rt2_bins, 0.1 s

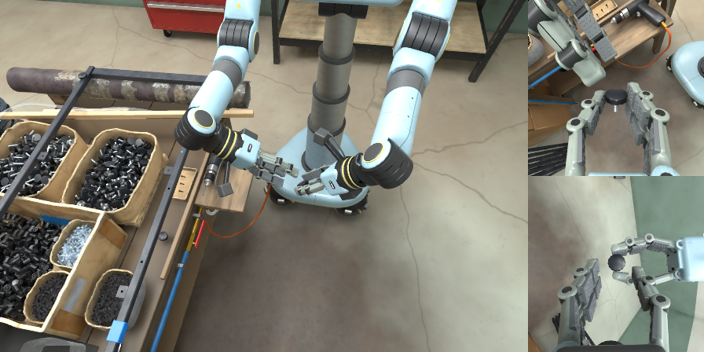R 591 -67 302, -6 79 -61, 16 61 77, 42. L 596 -27 272, -16 -62 -77, -83 51 -23, 27. Camera 990 3 938, -51 -16 -84, -21 98 -6

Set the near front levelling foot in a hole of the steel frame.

0 127 131 126 128 128 128 153 128 128 128 128 128 128 210
